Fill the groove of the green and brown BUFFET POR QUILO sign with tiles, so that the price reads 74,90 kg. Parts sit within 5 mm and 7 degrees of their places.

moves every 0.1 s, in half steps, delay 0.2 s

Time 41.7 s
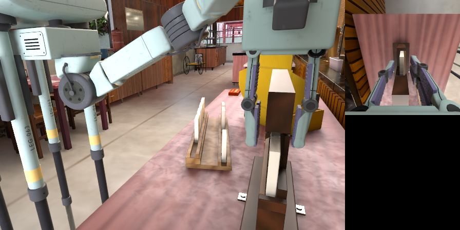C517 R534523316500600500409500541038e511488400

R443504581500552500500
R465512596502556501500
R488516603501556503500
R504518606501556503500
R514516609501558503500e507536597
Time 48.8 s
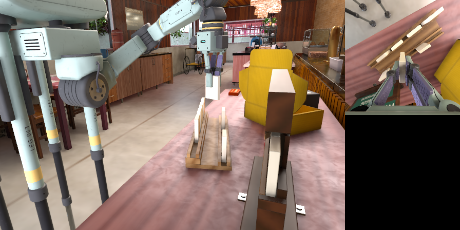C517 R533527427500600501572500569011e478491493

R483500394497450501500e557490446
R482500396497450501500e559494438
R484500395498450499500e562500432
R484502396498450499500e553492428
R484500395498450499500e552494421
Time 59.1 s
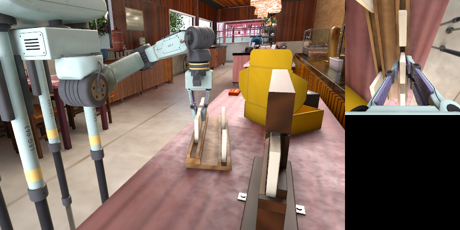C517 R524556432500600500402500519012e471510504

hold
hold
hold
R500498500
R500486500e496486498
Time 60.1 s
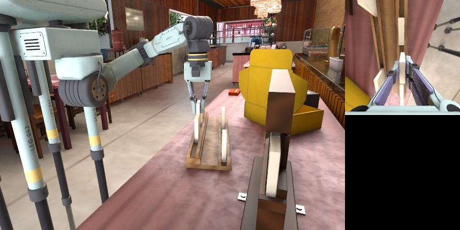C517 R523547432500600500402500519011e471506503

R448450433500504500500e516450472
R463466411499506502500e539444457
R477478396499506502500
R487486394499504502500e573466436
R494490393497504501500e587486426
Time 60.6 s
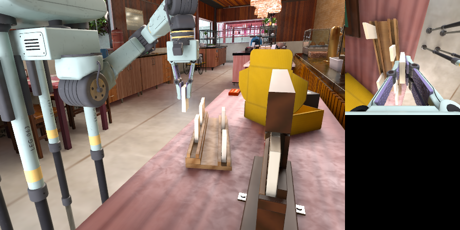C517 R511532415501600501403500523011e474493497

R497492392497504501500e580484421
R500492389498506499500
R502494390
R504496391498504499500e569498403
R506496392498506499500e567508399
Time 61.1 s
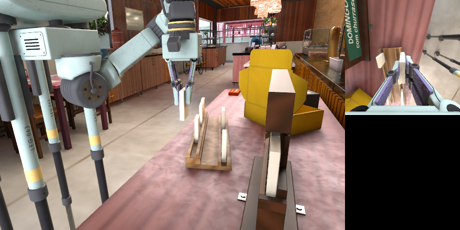C517 R510530386500600501404500528011e494485476

R508498388498506499500
R508496391498504499500
R509494393498504499500e541512393
R511496390498506499500e539520388
R510500392498506499500
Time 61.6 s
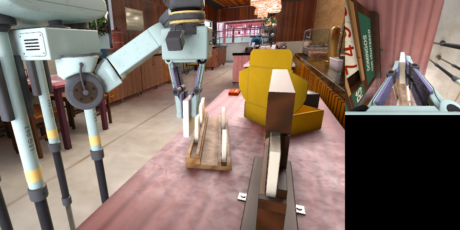C517 R511528356500600500405500532011e508483448

R510496392498504499500
R517496392499504497500
R520498394499506497500
R526500395498506499500
R535502399498504499500e483514398
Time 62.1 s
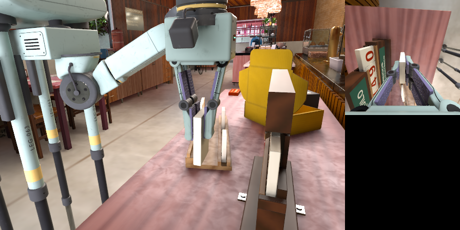C517 R514527326500600501407499536011e513486417

R548504410498504499500e477514405
R555506429e477516420
R549506455
R536506475
R521502493
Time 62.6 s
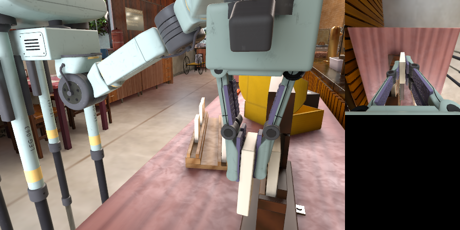C517 R525528303499600500408499539011e508490390

hold
hold
hold
R505502509
R508506520
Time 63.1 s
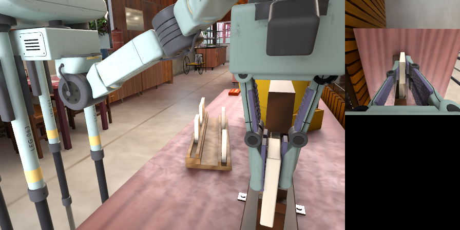C517 R528528301500600500408500539011e507492386

R513504528
R517502535
R518500536
R517500535
R517500533e508492530
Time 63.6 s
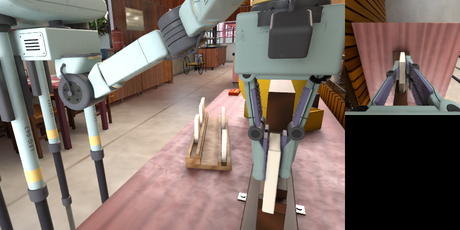C517 R531529307500600500408500539011e510492392

R516500530
R515500525
R511502519
R508506511
R505508504
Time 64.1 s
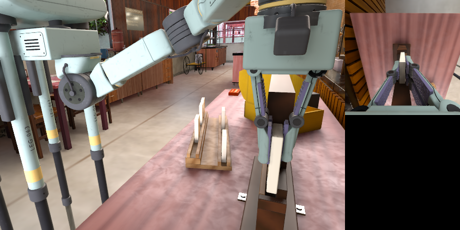C517 R535529315500600500408500539011e513491400

R502512501
R500514500
R500516500
R500514500
R498512499
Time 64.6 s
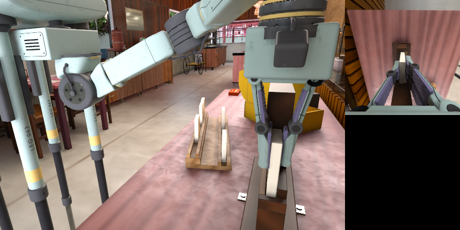C517 R536532316500600500408500539011e514492401

R498508499
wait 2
R500500500
hold
R500500500500500500540
R500500500500500500540
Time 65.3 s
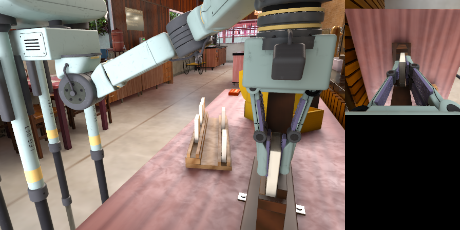C517 R536534316500600500408500539011e514493402

R500500500500500500540
R500500500500500500540
R500500500500500500535
hold
hold
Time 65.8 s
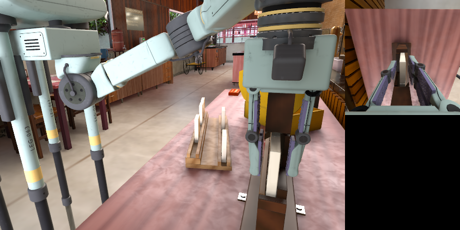C517 R536535316500600500408500539034e514493402

hold
R500498500
R498488499
R499472497
R498448495
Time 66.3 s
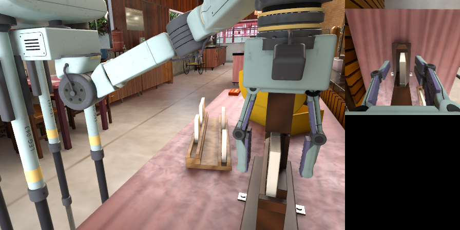C517 R536534316500600500408500539060e514493402

R492432494500502500500e479468479
R473442496501512498500e481468489
R458462500501524498500e489480504
R454482502500530500500e497490510
R461494503500534500500e501496512
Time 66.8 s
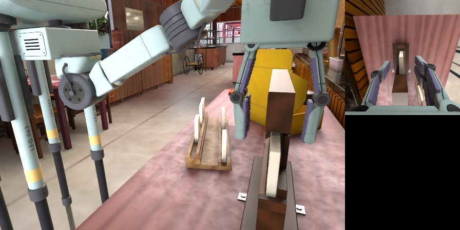C517 R533521315500600500410500543060e511487399

R464500505500536500500e504500511
R462500504500536500500e504500506
R462502504502536501500e504502506
R462502504501534503500e504504506
R455504505499532502500e503502508
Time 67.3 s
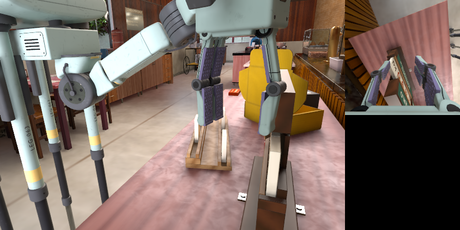C517 R522519316501600500428501569060e511486402

R448502506500528500500
R455500505500518500500
R468500502
R484502501
hold
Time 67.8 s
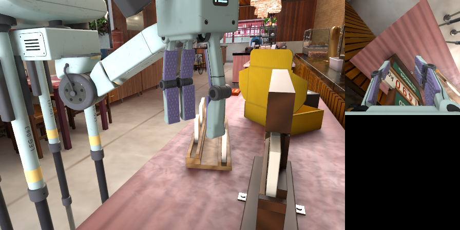C517 R510520318501600500449501586060e511486404

hold
hold
R500500500
hold
hold
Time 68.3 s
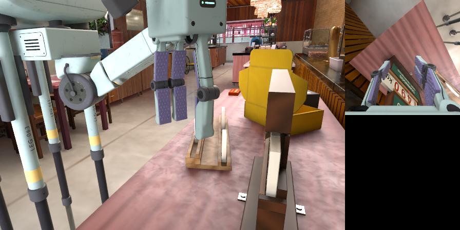C517 R508520318500600500449501586060e511486404

hold
hold
hold
hold
hold
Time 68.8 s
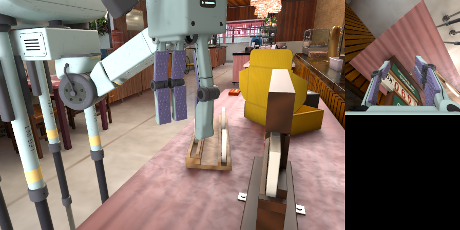C517 R508520318500600500449500586060e511486404

done
